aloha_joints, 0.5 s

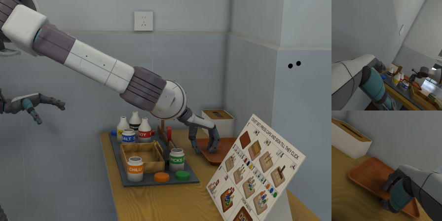R joints 67 52 -75 88 19 -64 88, 782 -403 25, 12 -8 -99, 84 -53 15, 29, tips 21 29 153, 34 79 154, 9 79 155. L joints -27 29 -4 134 80 -11 0, 372 116 140, 35 -85 -38, -92 -25 -29, 119, tips 21 14 152, 30 -130 154, 6 -130 154. Torso joints 531. Base. Camera -662 -1641 672, 68 69 -25, 72 -70 2
[-0.469, 0.513, -0.071, 2.342, 1.401, -0.188, -0.007, 1.00, 0.021, 0.014, 0.152, 0.030, -0.130, 0.154, 0.006, -0.130, 0.154, 1.163, 0.907, -1.317, 1.542, 0.328, -1.109, 1.532, 0.25, 0.021, 0.029, 0.153, 0.034, 0.079, 0.154, 0.009, 0.079, 0.155, 0.531, 0.000, 0.000, 0.000]

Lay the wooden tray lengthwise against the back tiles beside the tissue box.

[-0.467, 0.509, -0.070, 2.341, 1.395, -0.192, -0.003, 1.00, 0.021, 0.014, 0.152, 0.030, -0.130, 0.154, 0.006, -0.130, 0.154, 1.160, 0.907, -1.315, 1.546, 0.323, -1.111, 1.536, 0.08, 0.021, 0.044, 0.152, 0.034, 0.078, 0.154, 0.009, 0.079, 0.155, 0.531, 0.000, 0.000, 0.000]
